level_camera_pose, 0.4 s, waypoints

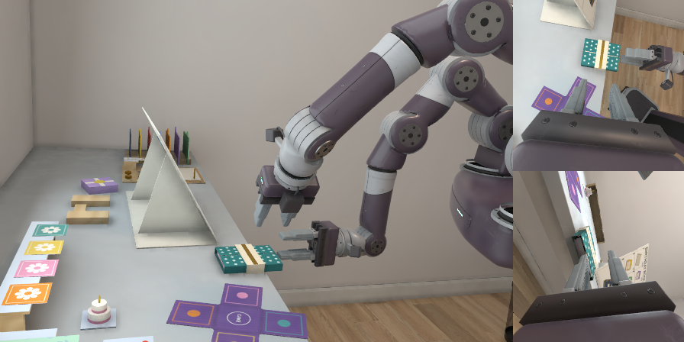R 103 419 975, -94 0 -33, 0 -100 0, 36. L 58 297 818, -16 82 55, 96 1 27, 42. Base. Camera 1278, 2 25 97, 100 -9 0
R526605494406500467500400500036 L514574454484582555596501527042 B500500500

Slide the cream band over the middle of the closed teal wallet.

R525604494405500469500400500036
